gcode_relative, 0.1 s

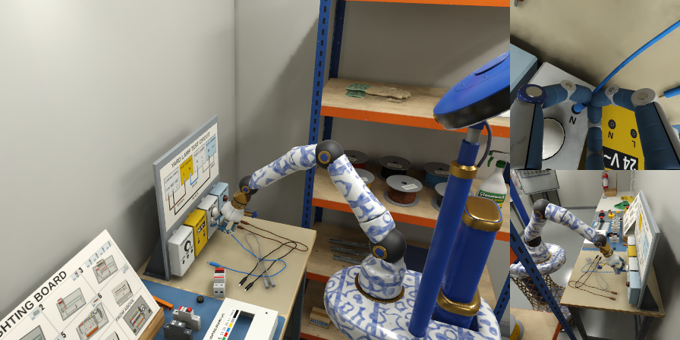R 674 -87 71, 45 1 -89, -5 100 -1, 1, tips 0 -13 133, 1 2 133, -10 5 132. Base. Camera 119 1094 1013, 30 -84 -46, -94 -34 1

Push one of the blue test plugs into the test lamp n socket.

G91 G1 X3.6 Y0.9 Z-0.3 A0.0 B0.0 C0.0 S0.0
